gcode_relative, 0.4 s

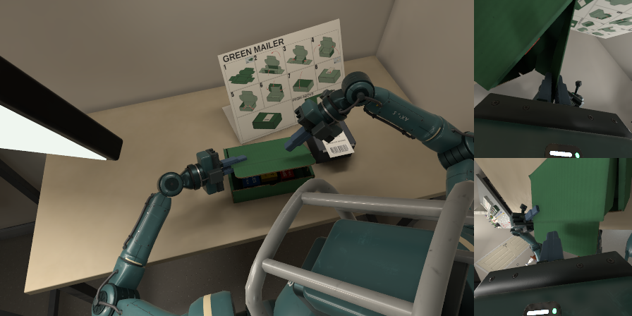R 449 -50 213, 0 69 -72, -23 -70 -67, 0. L 489 70 134, 20 -96 -18, 52 -5 85, 8. Base. Camera 1 158 857, 57 -9 -82, -24 -97 -7

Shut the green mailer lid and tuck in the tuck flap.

T1 G91 G1 X-17.9 Y69.5 Z-1.3 A-8.2 B-1.3 C6.3 S0.2
T2 G91 G1 X0.0 Y0.0 Z0.0 A0.0 B0.0 C0.0 S4.4
